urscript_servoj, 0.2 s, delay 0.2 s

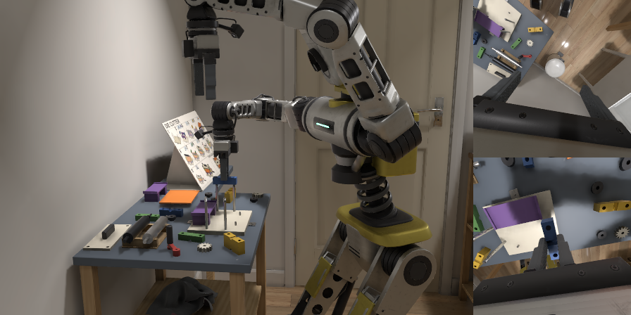R joints 69 84 -65 133 -89 95 73, 303 -312 134, 0 0 -100, -40 -92 0, 19. L joints 148 9 -128 63 -31 100 -140, 439 80 433, 0 0 -100, 0 100 0, 110. Torso joints 374. Base. Camera 653 1114 511, -26 -94 -21, -96 27 -2
servoj([1.2125, 1.4580, -1.1364, 2.3260, -1.5473, 1.6574, 1.2727]) # right
rq_move(210) # right
servoj([2.5829, 0.1544, -2.2266, 1.1060, -0.5331, 1.7500, -2.4452]) # left
rq_move(0) # left
set_torso([0.374])
set_base([0.000, 0.000, 0.0000])

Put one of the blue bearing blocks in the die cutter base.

servoj([1.1919, 1.4604, -1.1509, 2.3273, -1.5733, 1.6321, 1.2708]) # right
rq_move(255) # right
set_base([0.000, 0.000, -0.0001])
